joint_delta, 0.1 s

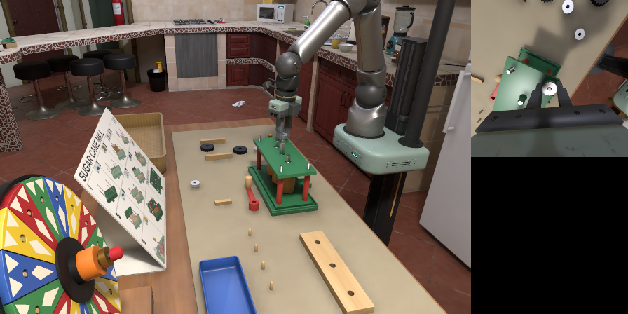R joints -31 19 -8 109 3 53 81, 466 187 154, 0 -1 -100, -86 -51 0, 27. Torso joints 506. Base. Camera 854 1173 592, -20 -87 -45, -98 22 1

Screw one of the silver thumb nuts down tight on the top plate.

R460504452499521502746494 B500500500
